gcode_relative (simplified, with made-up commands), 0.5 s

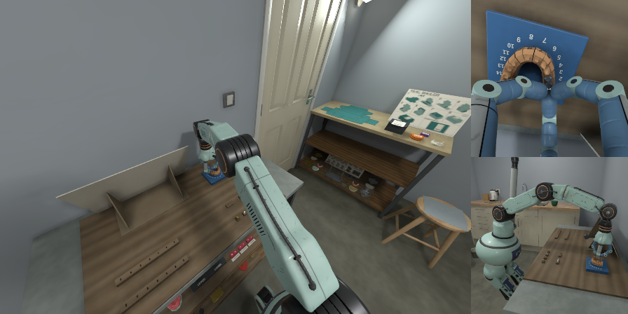R 623 -149 61, -3 0 -100, 29 96 -1, 4, tips 0 -12 132, 9 5 132, -7 4 132. Base. Camera 41 154 650, 60 -51 -61, -64 -77 0

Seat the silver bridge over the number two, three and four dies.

G91 G1 X0.0 Y0.0 Z0.0 A0.0 B0.0 C0.0 S27.9
M100 (thumb) 0.0 -8.1 0.5
M100 (index) 6.9 4.0 0.0
M100 (middle) -10.2 6.3 0.5
